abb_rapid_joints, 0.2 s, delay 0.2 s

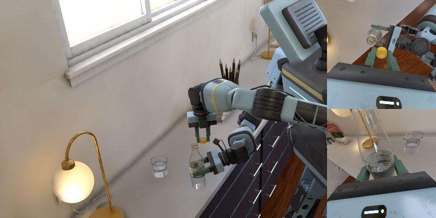R joints 33 27 -58 111 143 73 79, 504 -140 128, 95 -12 -28, -14 -99 -7, 59. L joints 121 -15 -113 59 -58 78 147, 462 -126 286, 0 0 -100, -99 16 0, 30. Torso joints 504. Camera 777 1030 1079, -13 -87 -47, -97 20 -11
T_ROB_R: MoveAbsJ [32.9,26.7,-58.4,111.0,143.1,72.6,79.3], vmax, fine, tool0;
T_ROB_R: g_MoveTo 58.6;
T_ROB_L: MoveAbsJ [121.3,-14.7,-113.2,59.2,-57.9,77.7,147.2], vmax, fine, tool0;
T_ROB_L: g_MoveTo 30.2;
Set_torso [503.9];

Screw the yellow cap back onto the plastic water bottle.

T_ROB_R: MoveAbsJ [31.0,25.6,-61.2,115.7,139.3,79.6,74.3], vmax, fine, tool0;
T_ROB_R: g_MoveTo 53.2;
T_ROB_L: g_MoveTo 16.0;
